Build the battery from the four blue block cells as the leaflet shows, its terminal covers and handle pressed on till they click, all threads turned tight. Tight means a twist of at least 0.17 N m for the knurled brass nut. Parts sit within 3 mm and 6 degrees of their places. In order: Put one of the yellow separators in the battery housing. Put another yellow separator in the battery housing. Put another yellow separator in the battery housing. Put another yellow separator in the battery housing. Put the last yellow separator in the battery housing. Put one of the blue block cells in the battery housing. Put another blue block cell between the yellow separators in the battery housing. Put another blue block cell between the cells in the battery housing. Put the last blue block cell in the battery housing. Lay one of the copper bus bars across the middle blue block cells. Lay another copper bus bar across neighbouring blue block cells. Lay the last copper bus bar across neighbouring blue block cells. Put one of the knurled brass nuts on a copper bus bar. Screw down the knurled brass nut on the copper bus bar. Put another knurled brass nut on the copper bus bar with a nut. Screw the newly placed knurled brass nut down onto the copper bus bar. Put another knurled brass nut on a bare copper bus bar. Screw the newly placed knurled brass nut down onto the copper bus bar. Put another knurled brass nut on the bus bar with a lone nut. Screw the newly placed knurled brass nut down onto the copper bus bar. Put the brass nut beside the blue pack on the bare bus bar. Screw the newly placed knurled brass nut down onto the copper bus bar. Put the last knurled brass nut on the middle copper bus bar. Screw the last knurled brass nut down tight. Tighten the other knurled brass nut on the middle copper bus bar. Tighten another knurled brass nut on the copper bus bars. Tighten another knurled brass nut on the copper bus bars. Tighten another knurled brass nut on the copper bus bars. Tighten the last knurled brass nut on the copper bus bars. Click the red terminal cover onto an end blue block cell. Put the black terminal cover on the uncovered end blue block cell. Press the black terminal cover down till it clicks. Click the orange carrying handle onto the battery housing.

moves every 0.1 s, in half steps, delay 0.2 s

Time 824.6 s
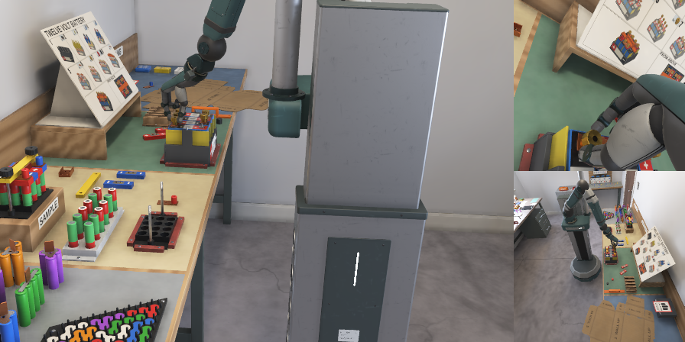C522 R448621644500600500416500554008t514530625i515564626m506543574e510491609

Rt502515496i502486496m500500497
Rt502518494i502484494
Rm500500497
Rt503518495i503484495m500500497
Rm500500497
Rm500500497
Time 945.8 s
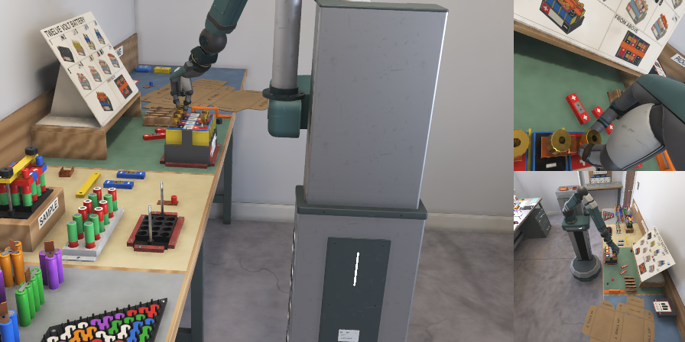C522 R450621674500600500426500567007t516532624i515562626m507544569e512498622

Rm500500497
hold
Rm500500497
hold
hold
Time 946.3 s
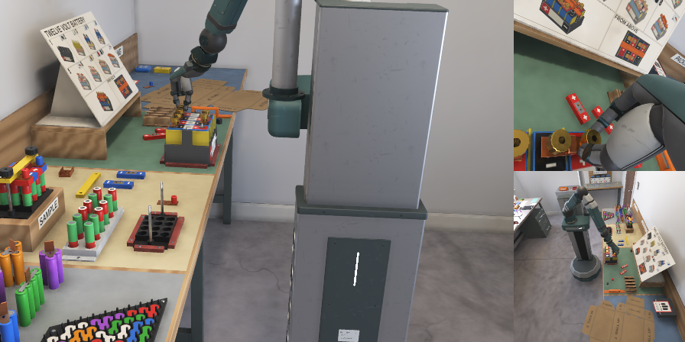C522 R450621674500600500426500568007t516532624i515562626m507544565e512498622

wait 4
Rt501508497i502492497m500500501
Rt500496500i500504500m500500502
Rt498495500i501504500m500500503
Rt494497500i506502500m500500503
Rt489501500i511498500
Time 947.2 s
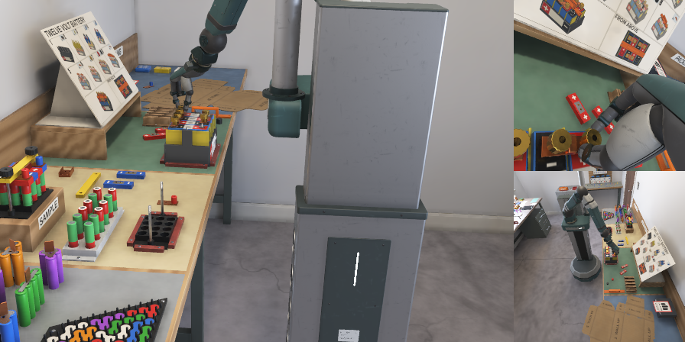C522 R450621674500600500426500567010t516530624i515565626m507544565e512498622

Rt487505500i512495500m500500502
Rt491507500i508494500
Rt500510500i501491499m500500502
Rt508514498i495486496
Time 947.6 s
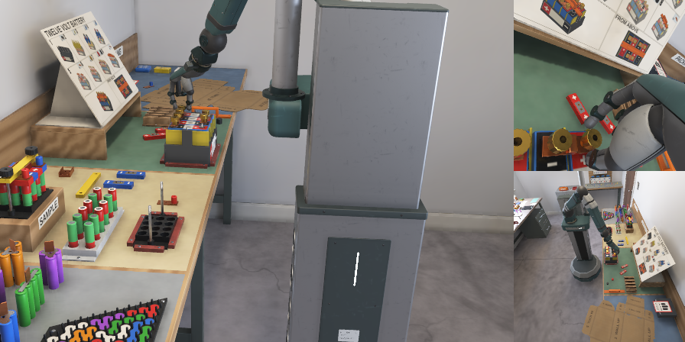C522 R450621673500600500426500567008t503531624i528563626m507544567e512497621

Rt512515497i493484495
Rt513510498i494489496
Rt513510498m500500501
Rt513511497
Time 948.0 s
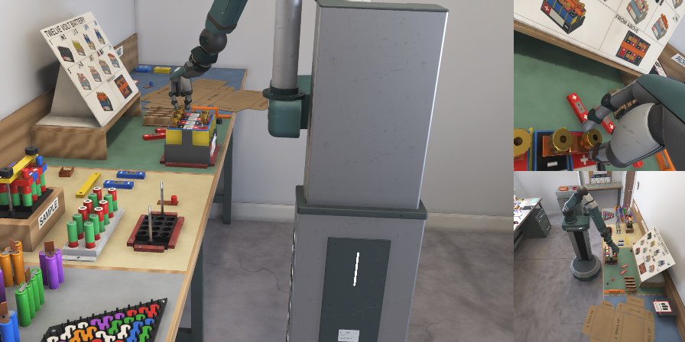C522 R450621673500600500426500567000t505537624i527556625m507544569e512497621

Rt512512496i494488495
Rt512513495i494488494
Rt513514494
Rt513516494i496487494
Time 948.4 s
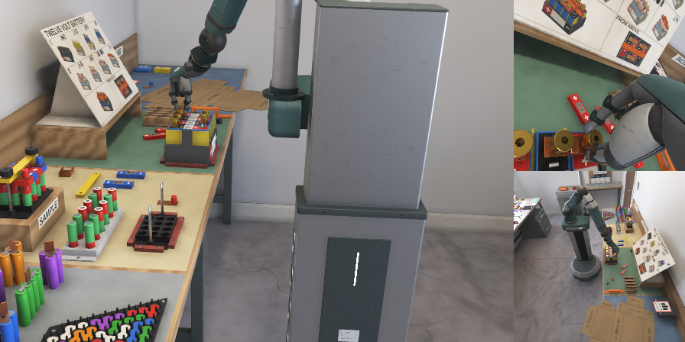C522 R449621673500600500426500567002t507534624i523558626m507544570e512497621

Rt513517494
hold
Rt508498500i498502500
Rt509495500i498505500
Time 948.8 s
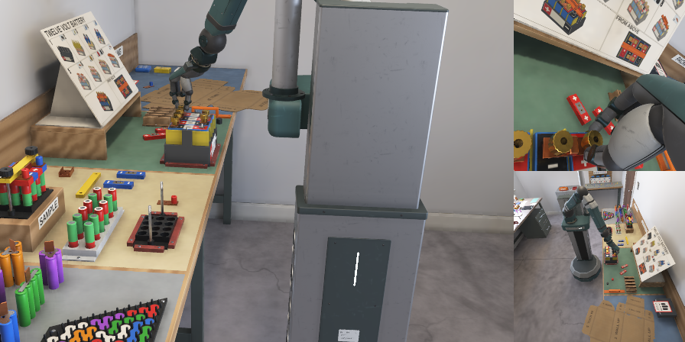C522 R449621673500600500426500567005t509532624i517561625m507544570e512498621

Rt508495500i498506500
Rt498497500i502503500
Rt490500500i509500500
Rt486504500i513496500
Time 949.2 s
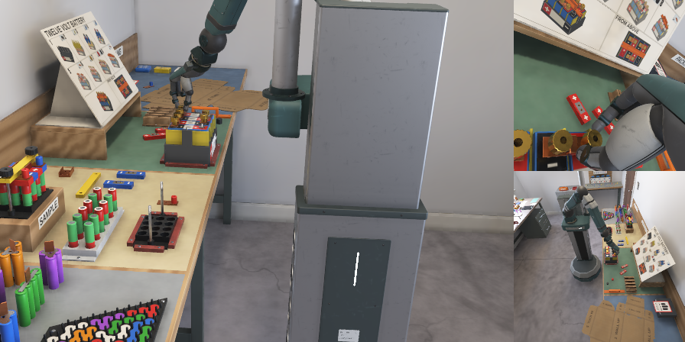C522 R450621673500600500426500567012t517528624i515567625m507544570e512497621

Rt487507500i512494500
Rt495509500i504492499
Rt505513499i497488498
Rt512516497i493484495
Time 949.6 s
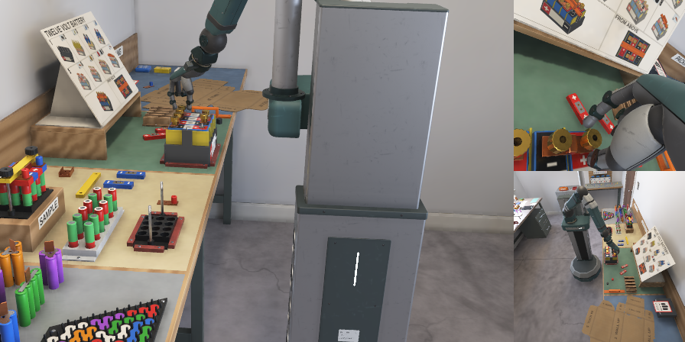C522 R450621674500600500426500567008t503531624i528564626m507544570e512497621

Rt514510498i494488496
Rt513510498
Ri494489495
Rt512512496
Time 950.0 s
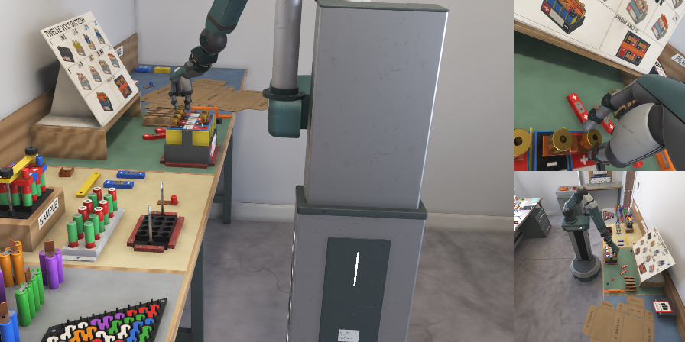C522 R450621673500600500426500567000t506536624i526557625m507544570e512497621

Rt512513495i494488495
Rt513514495
Rt513515494i496486494
Rt513516494i497485494
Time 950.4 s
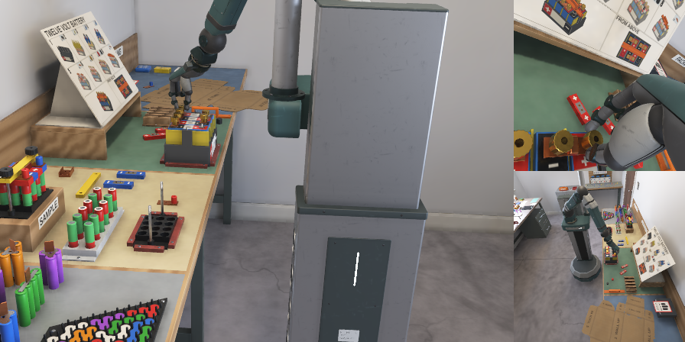C522 R449621673500600500426500567003t507534624i522559625m507544570e512497621

hold
Rt509516495i500485495
Rt508509497i500492497
Rt509499500i499502500
Rt509495500i498506500
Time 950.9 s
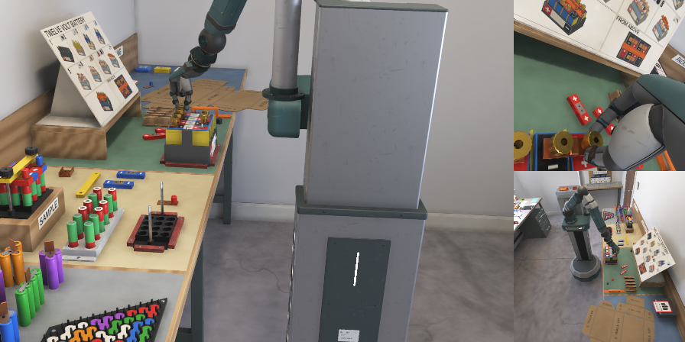C522 R449621673500600500426500567005t508532624i516561625m507544570e512498621

hold
hold
Rt500498500
Rt499499500
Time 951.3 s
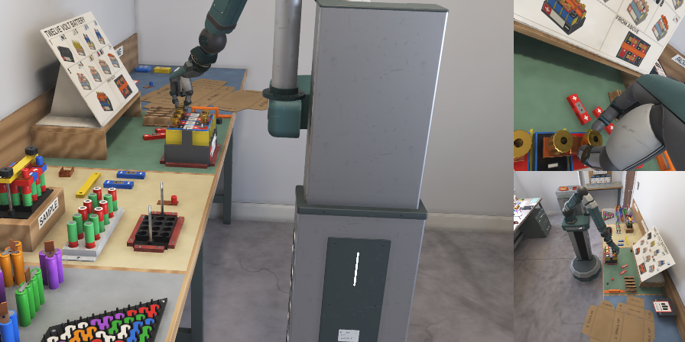C522 R449621673500600500426500567010t516529624i515565626m507544570e512497621

Rt499500500
Rt498500501m500500502
Rm499500502
Rt499497501i500503500m499500502
R500486500t500495500i500504500m500500502
R500468503t500496500m500500502
R502462527500504500500i500502500
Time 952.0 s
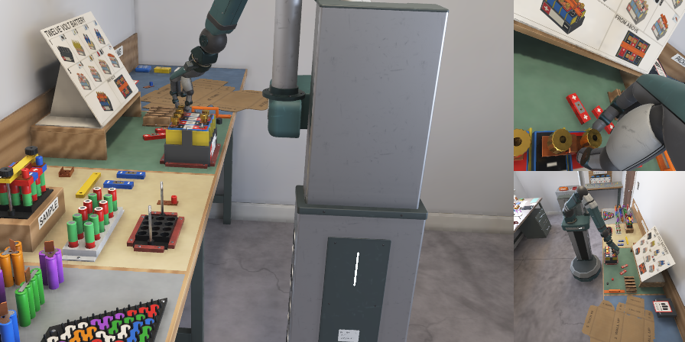C522 R450621674500600500426500567014t515526624i515568626m506544572e512497621

R505470559500510500500m500500501
R508482592500514500500
R511494609500516500500
R518500618500516500500
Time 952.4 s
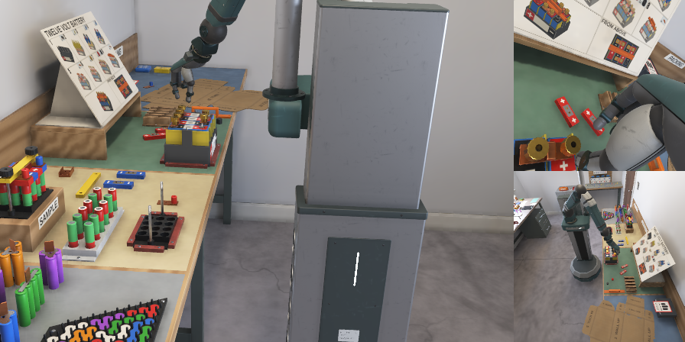C522 R450614679500600500428500570020t515523624i515571626m506544574e515495622

R525504619500516500500
R530518615500516500500
R532538606501514501500
R529566590501512501500
